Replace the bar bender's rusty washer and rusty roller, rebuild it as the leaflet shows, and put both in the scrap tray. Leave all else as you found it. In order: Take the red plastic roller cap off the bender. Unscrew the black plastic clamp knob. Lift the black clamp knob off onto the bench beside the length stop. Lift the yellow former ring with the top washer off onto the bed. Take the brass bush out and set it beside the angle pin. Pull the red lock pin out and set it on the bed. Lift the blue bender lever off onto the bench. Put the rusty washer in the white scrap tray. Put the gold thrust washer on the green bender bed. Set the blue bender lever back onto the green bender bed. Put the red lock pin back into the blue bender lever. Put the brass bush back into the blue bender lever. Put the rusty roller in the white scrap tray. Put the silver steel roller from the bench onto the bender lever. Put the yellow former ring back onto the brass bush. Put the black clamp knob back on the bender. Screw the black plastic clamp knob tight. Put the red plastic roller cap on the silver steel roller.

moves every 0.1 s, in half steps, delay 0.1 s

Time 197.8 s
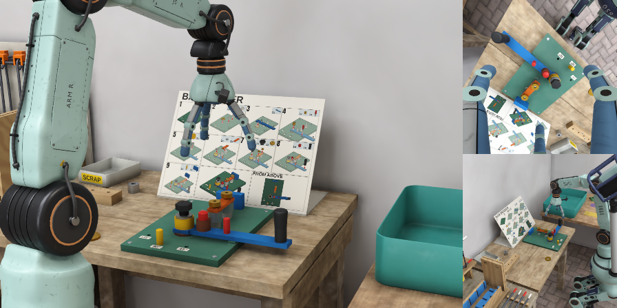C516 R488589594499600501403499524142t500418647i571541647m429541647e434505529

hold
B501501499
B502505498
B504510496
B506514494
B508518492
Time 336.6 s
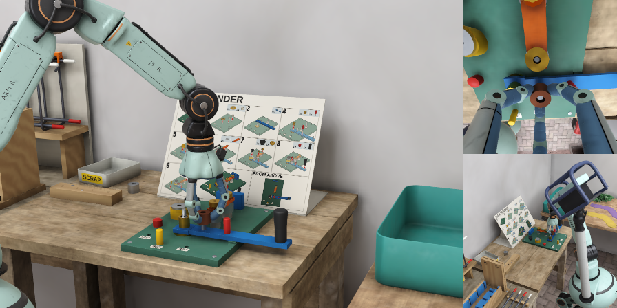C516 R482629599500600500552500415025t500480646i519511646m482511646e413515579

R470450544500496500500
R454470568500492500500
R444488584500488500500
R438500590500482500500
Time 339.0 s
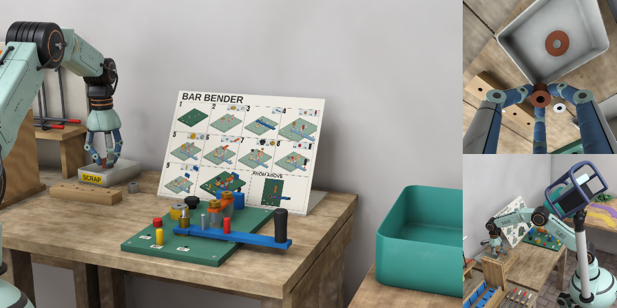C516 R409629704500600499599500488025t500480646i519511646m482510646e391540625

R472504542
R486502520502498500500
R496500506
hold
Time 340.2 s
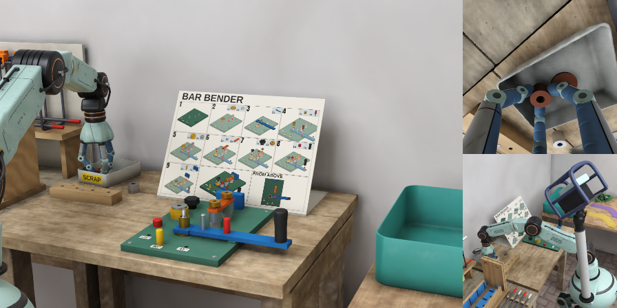C516 R401641718500600500600500496025t500480646i519511646m482510646e388555634

hold
hold
hold
Rt500509496i489493495m511493495
Rt500499500i499500500m501500500
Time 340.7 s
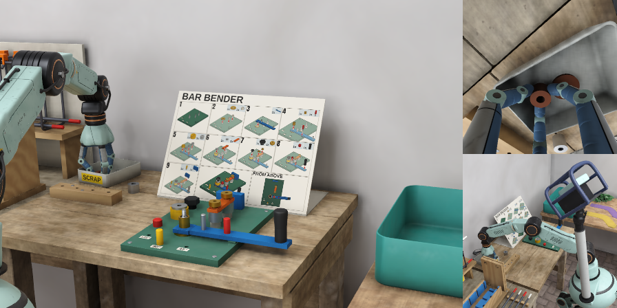C516 R401642718500600500600500496025t500480646i519511646m482510646e388555634

Rt500498500i502501500m498501500
Rt500496500i503502500m496502500
Rt500492500i506504500m493504500
Rt500492500i506504500
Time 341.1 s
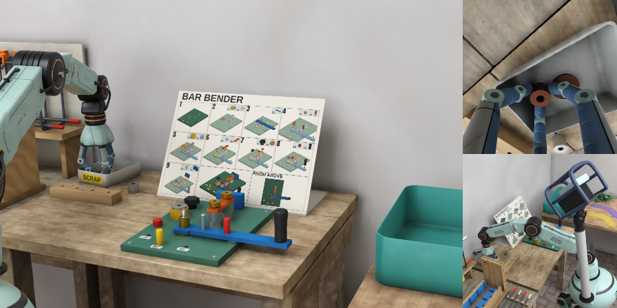C516 R401642718500600500600500496032t500477647i521512647m479512646e388555634

Rt500495500i504502500m496502500
hold
R500496500
R500492500
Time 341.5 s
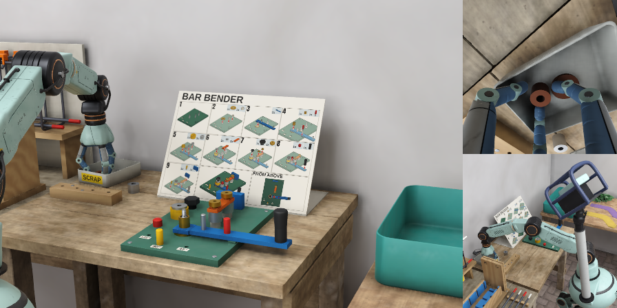C516 R401642718500600500600500496043t500470647i526515647m474515647e388555634

R500480500
R500468500
R508458492500494500500
R524456476498484500500
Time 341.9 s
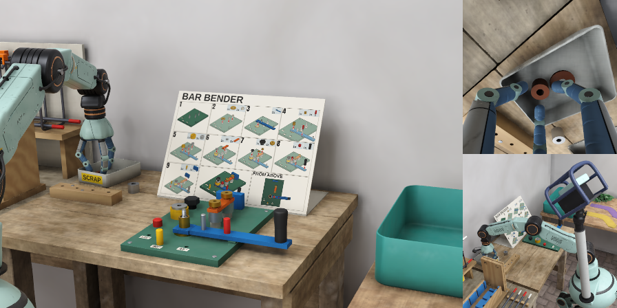C516 R401637717500600500600500497043t500470647i526515647m474515647e388554634

R542460458500472500500
R556474442500460502500
R566484432498454500500
R572492428498452500500
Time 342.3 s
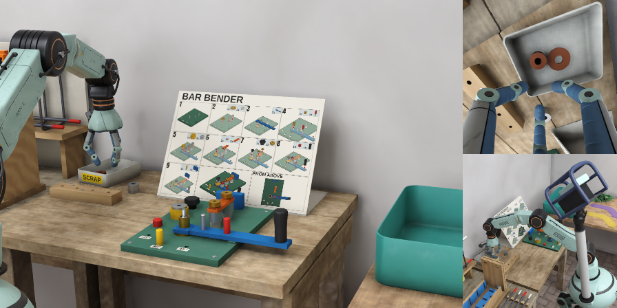C516 R411629707500600501598500521043t500470647i526515647m474515647e392543627

R568504432498452500500
R562516438498454500500
R546524454498464500500
R526530476500480500500
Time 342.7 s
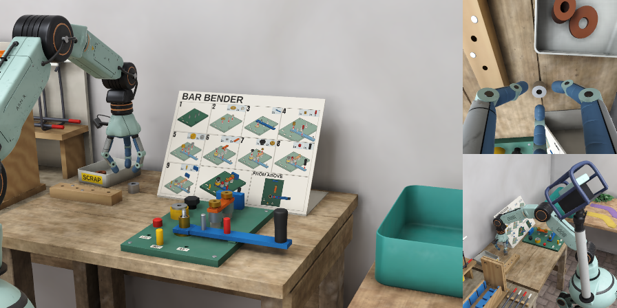C516 R425631693500600500585500553043t500470647i526515647m474515647e397534618

R508526492500492500500
R502514498
R500504500
hold
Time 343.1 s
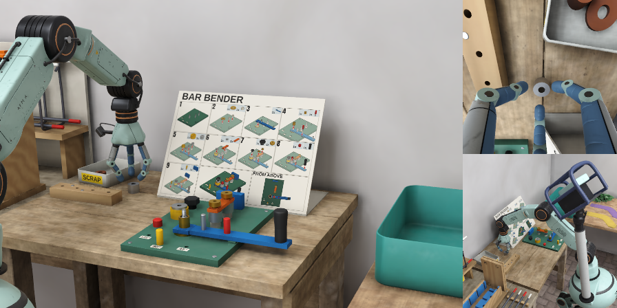C516 R428635691500600500582500558043t500470647i526515647m474515647e399535617

hold
R504510502
R506520504
R504528504
R502528502
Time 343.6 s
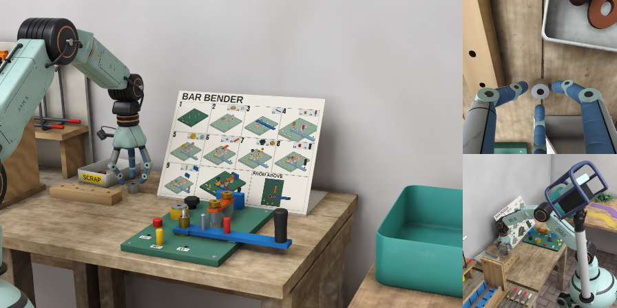C516 R428638692500600500582500558043t500470647i526515647m474515647e400536618

R500524500
R500516500
R500508500
hold
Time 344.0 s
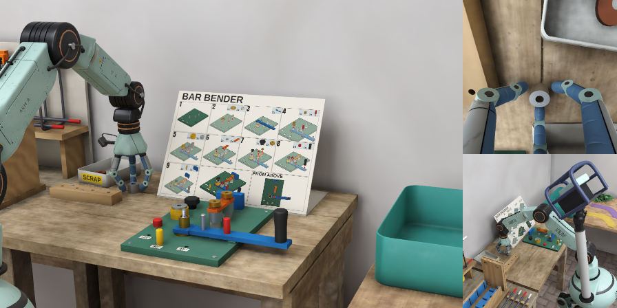C516 R428643692500600500582500558043t500470647i526515647m474515647e400538620

hold
Rt500505500i495497500m504498500
hold
Rt500505500m504498500
Rt500505500i495497500m504498500
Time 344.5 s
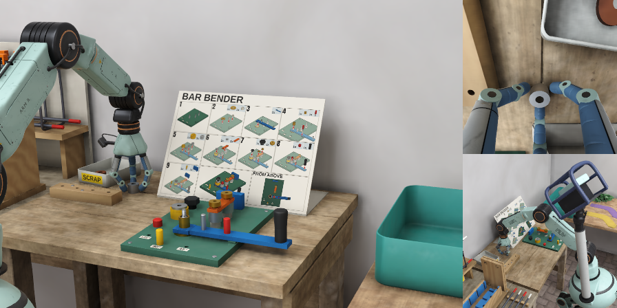C516 R428643692500600500582500558035t500475647i522513647m477513647e400538620

Rt500505500i495497500m504498500
Rt500505500i495497500m504497500
Rt500501500i498499500m500500499
Rt500507497i491495496m509495496
Rt500513493i484491490m517490491
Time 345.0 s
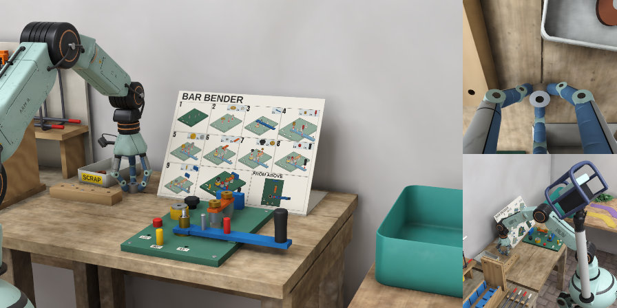C516 R428643692500600500582500558029t500478647i519511648m479512647e400538620

Rt500518491i478487486m523487487
R500498500i479488487
R500488500
R502478496i479489488
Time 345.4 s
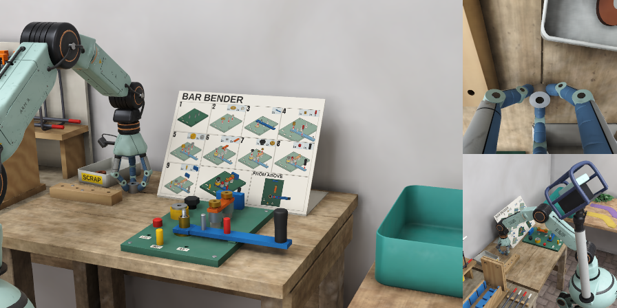C516 R428643692500600500582500558025t500480646i518509646m480511646e400538620

R510464482500498500500
R520454464500496500500
R534454440500494500500
R544462422498490500500
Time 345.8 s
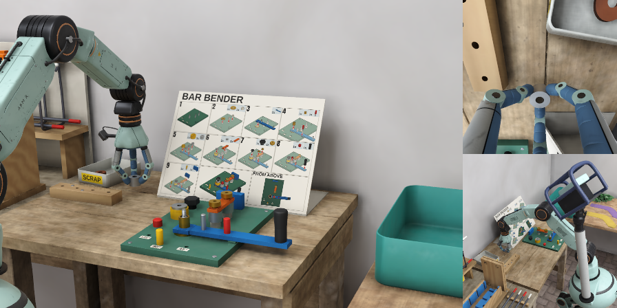C516 R431636688500600500581500559025t500480646i518509646m480511646e400533616

R550470412498488500500
R550476410498488500500
R550480408498488500500
R550482410500488500500
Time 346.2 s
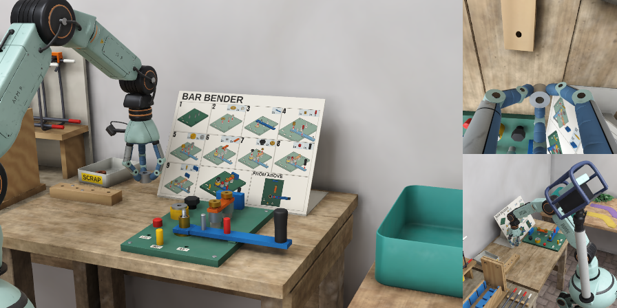C516 R441629670500600500576500565025t500480646i518509646m480511646e402523604

R550482412500488500500i478490488
R552482410498486500500
R552482410498486500500
R550480412498488500500
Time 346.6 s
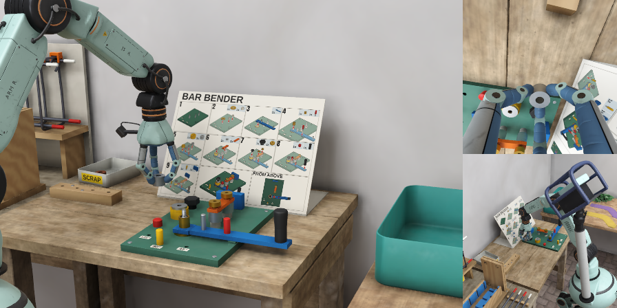C516 R452625650500600501569500573025t500480646i517510646m480511646e403517593

R550480412498488500500
R550482410498488500500
R550482412498488498500
R550482410498486498500
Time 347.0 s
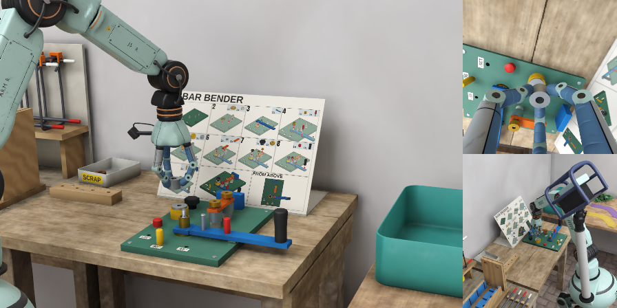C516 R464621630499600501562500579025t500480646i517510646m480511646e403513585

R550484412498486500500
R552490410498488500500
R548502416498492500500
R542514426498494500500
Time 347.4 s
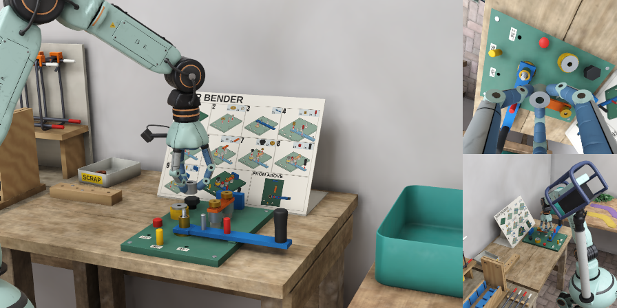C516 R475618610500600501553500585025t500480646i517510646m480511646e405512579

R528526452
R512532480
R504522494
hold
